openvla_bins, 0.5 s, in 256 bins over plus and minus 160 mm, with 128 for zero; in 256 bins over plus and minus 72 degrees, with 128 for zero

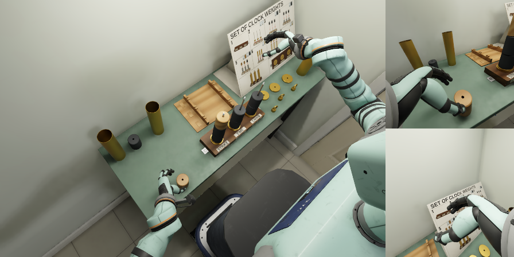R 252 -278 759, -75 11 65, 25 -86 45, 58, tips 12 4 104, 20 75 106, 5 75 105. L -55 180 773, 42 5 91, 65 68 -34, 58, tips 13 -4 105, 20 -75 106, 6 -75 105. Base. Camera 866, 2 -46 -89

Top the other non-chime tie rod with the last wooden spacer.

128 128 128 128 128 128 184 128 128 128 128 128 128 128 128 128 132 132 139 128 128 128 184 128 128 128 128 128 128 128 128 128 128 128 128
